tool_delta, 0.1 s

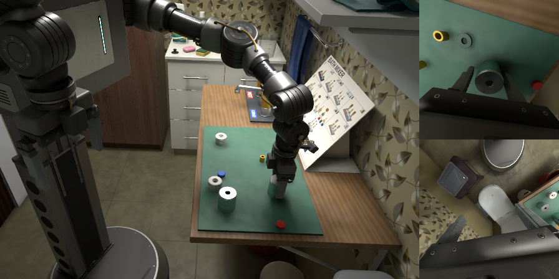R -229 351 416, 0 100 0, 44 0 90, 110. L 228 639 674, 0 100 0, 0 0 -100, 65. Base. Camera 1561, 2 58 82, 100 -4 0

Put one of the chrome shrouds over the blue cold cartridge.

R500500500 L500500500500500500476 B500500500
